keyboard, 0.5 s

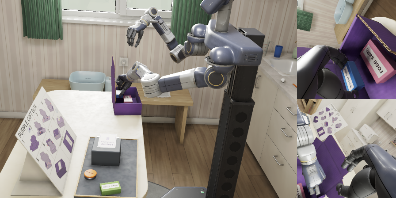R -45 570 1938, -20 94 -29, -56 -35 -75, 34, tips 15 22 124, 23 71 125, 6 72 125, -10 40 65, -21 39 59. L -108 835 1836, -48 87 -9, 16 -1 -99, 55, tips 15 -12 124, 24 -81 125, 7 -82 125, -10 -43 56, -22 -41 51. Base. Camera 1747, 3 43 90, 100 -7 0

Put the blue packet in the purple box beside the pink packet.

L> f43 x14
